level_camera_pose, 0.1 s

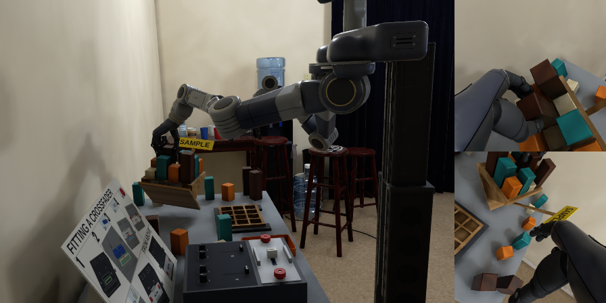R 61 280 1515, 2 100 2, -99 3 -15, 96, tips 15 -12 123, 24 106 124, 6 106 125, -10 41 66, -21 39 60. L -226 287 1354, 4 99 15, 97 -1 -24, 32, tips 16 -23 124, 24 -70 125, 6 -71 125, -10 -43 56, -22 -42 51. Base. Camera 1378, -1 21 98, 100 4 0
R515570629502600502401503485096t500500500i500500500m500500500r500500500l500500500 L444572588504599515597499476032t500500500i500500500m500500500r500500500l500500500 B500500500

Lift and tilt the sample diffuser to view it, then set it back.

R516570629502600502401503485096 L444571589505599515597499476017t504466487i498516495m499516494r500501500l501501501 B500500501
